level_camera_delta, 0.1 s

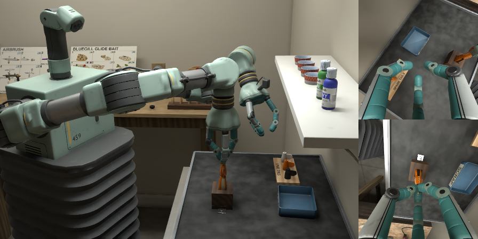R 106 514 1080, 0 100 0, 89 0 -45, 0, tips 0 -6 145, 7 2 145, -9 5 147. L 243 482 1195, 23 79 -57, -65 -31 -69, 28, tips 0 22 147, 19 -11 147, -19 -11 147. Base. Camera 667, -1 35 94, 100 3 0

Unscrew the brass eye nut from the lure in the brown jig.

R500500500500493500515t500515490i478490484m524487482 L500500500500500500501t500500500i501500500m500500500 B500500500
